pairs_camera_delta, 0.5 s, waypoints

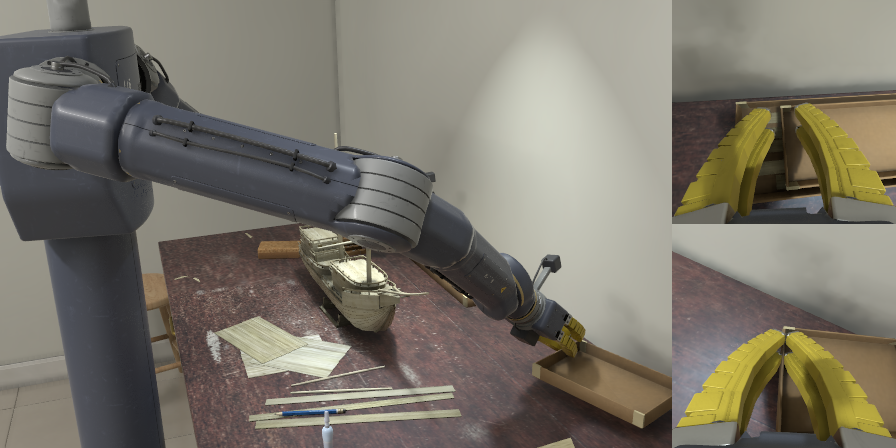R 410 208 1259, 66 47 59, 58 18 -79, 0. L 275 31 1851, 74 59 32, 27 17 -95, 28. Camera 666, -4 -95 -31

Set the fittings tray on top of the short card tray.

R: position x=-116 y=-124 z=+13 rotation rx=-1.8 ry=-29.7 rz=-10.8 grip=+1 | L: position x=-11 y=-95 z=-90 rotation rx=+1.7 ry=+17.3 rz=-1.6 grip=-1
